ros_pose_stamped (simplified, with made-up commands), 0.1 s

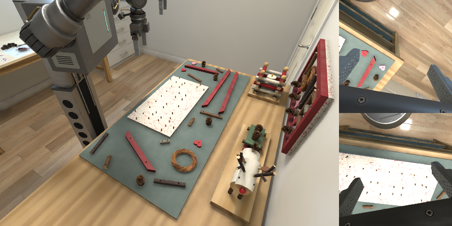R 316 20 267, 0 0 -100, 0 100 0, 110. L 350 410 343, 0 0 -100, 0 100 0, 110. Base. Camera 594 -806 630, -12 73 -68, 99 17 0
right_pose: {position: {x: 0.3165, y: 0.0196, z: 0.2674}, orientation: {x: 0.000, y: -1.000, z: 0.000, w: 0.001}}
right_gripper: {position: 0.1100}
left_pose: {position: {x: 0.3496, y: 0.4097, z: 0.3431}, orientation: {x: 0.000, y: -1.000, z: 0.000, w: 0.001}}
left_gripper: {position: 0.1100}
base: {forward: 0.0000, left: 0.0000, turn_left: 0.000}

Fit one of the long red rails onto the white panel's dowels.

right_pose: {position: {x: 0.3160, y: 0.0200, z: 0.2675}, orientation: {x: 0.000, y: -1.000, z: 0.000, w: 0.000}}
left_pose: {position: {x: 0.3491, y: 0.4101, z: 0.3431}, orientation: {x: 0.000, y: -1.000, z: 0.000, w: 0.000}}
base: {forward: 0.0033, left: -0.0002, turn_left: -0.101}
